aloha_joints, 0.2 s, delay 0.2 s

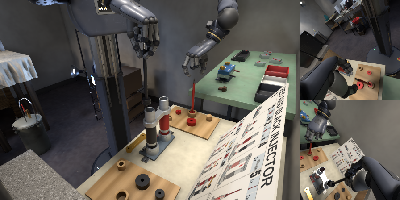R joints 105 40 -106 120 74 -47 38, 467 -42 366, 0 0 -100, 64 77 0, 2, tips 15 37 125, 24 53 126, 6 53 126, -10 41 61, -21 40 55. L joints 88 68 -114 113 119 -56 -83, 368 239 223, 0 0 -100, 34 94 0, 40, tips 15 -19 124, 23 -74 125, 6 -74 125, -10 -40 66, -22 -39 60. Torso joints 838. Base. Camera 883 -253 475, -78 41 -47, 49 87 -6
[1.529, 1.190, -1.982, 1.964, 2.078, -0.972, -1.457, 0.41, 0.015, -0.019, 0.124, 0.023, -0.074, 0.125, 0.006, -0.074, 0.125, -0.010, -0.040, 0.066, -0.022, -0.039, 0.060, 1.825, 0.705, -1.852, 2.099, 1.295, -0.829, 0.662, 0.02, 0.015, 0.037, 0.125, 0.024, 0.053, 0.126, 0.006, 0.053, 0.126, -0.010, 0.041, 0.061, -0.021, 0.040, 0.055, 0.838, 0.000, 0.000, 0.000]

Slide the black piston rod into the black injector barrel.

[1.529, 1.190, -1.982, 1.964, 2.078, -0.972, -1.457, 0.41, 0.014, -0.019, 0.124, 0.023, -0.074, 0.125, 0.006, -0.074, 0.125, -0.010, -0.040, 0.065, -0.021, -0.039, 0.060, 1.805, 0.691, -1.854, 2.111, 1.252, -0.828, 0.704, 0.01, 0.015, 0.042, 0.123, 0.023, 0.050, 0.125, 0.006, 0.051, 0.124, -0.010, 0.041, 0.061, -0.021, 0.040, 0.056, 0.838, 0.000, 0.000, 0.000]
